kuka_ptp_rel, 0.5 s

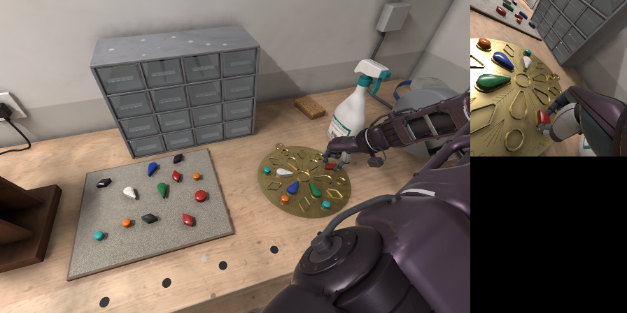R joints 28 112 -87 88 12 27 75, 244 -571 901, 0 0 -100, 99 10 0, 6, tips 12 27 104, 13 55 105, 5 38 53, -8 35 48, -18 35 43. Torso joints 685. Base. Head -43 46. Camera 108 -59 1407, 51 -47 -72, -68 -73 0

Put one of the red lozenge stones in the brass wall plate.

PTP_REL {A1 -0.32, A2 0.61, A3 0.42, A4 0.45, A5 -0.15, A6 0.12, A7 0.34}
GRIP(11.6)
SET_thumb({thumb_x -1.6, thumb_y -19.8, thumb_z 5.1})
SET_index({index_x -2.4, index_y 18.8, index_z 4.9})
